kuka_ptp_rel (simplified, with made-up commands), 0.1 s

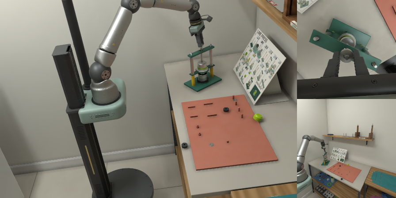R joints -35 35 -17 78 2 62 50, 613 222 263, 14 -9 -99, -50 -87 1, 26. Torso joints 590. Base. Camera 310 -1575 1086, -2 84 -54, 99 -6 -13

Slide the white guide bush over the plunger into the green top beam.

PTP_REL {A1 0.01, A2 0.13, A3 0.03, A4 0.12, A5 0.02, A6 -0.25, A7 0.02}
GRIP(16.2)
